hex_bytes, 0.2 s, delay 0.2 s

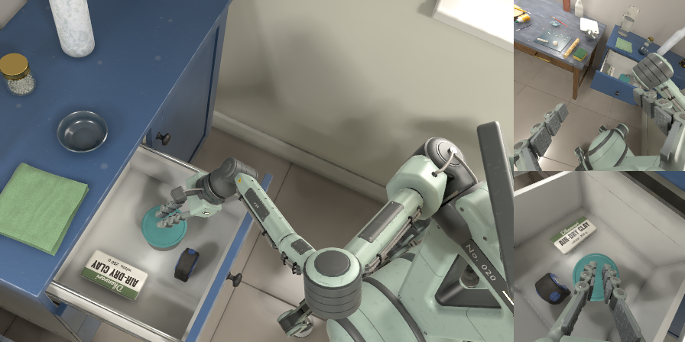R -39 1124 439, -59 80 -11, -18 0 98, 13. L 329 734 26, -71 65 26, -5 -42 91, 116. Camera 1234, 14 88 45, 99 -15 0

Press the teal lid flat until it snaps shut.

7F27FF815800800800FF5800800800800800800000
